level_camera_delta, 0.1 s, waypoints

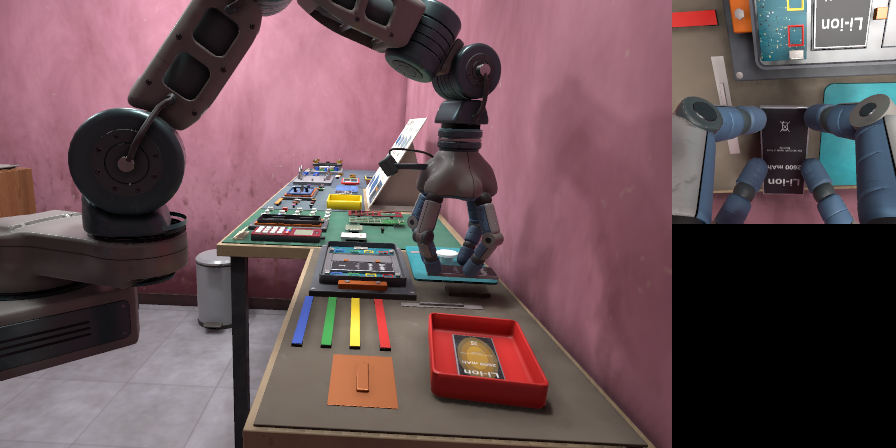R 172 190 647, 0 100 0, 77 0 64, 50, tips 0 -34 158, 37 0 157, 0 35 157, -35 0 157. Base. Camera 240, 1 21 98, 100 -3 0

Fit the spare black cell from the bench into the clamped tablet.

R482477516500501500485t500506498i493500498m500493498r507500498 B500500500
